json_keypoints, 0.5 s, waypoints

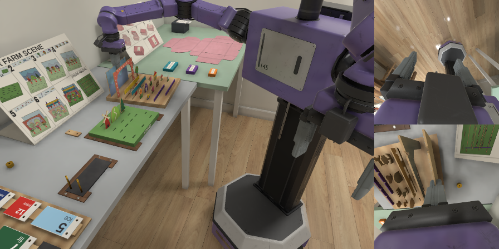R 476 -610 126, 0 0 -100, 69 -72 0, 2. L 460 365 306, 0 0 -100, 0 -100 0, 94. Base. Camera 800 476 595, -44 -67 -59, -84 55 0
{"right": {"points": [476.0, -610.1, 246.5, 468.6, -602.2, 126.5, 483.9, -618.3, 126.5]}, "left": {"points": [459.6, 365.0, 426.3, 459.6, 308.1, 306.3, 459.6, 422.1, 306.4]}, "base": [0.0, 0.0, 0.000]}

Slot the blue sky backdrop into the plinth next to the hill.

{"right": {"points": [478.9, -609.0, 265.3, 472.4, -601.9, 145.3, 486.1, -616.4, 145.4]}, "left": {"points": [459.7, 365.3, 426.1, 459.6, 308.4, 306.1, 459.7, 422.4, 306.2]}}
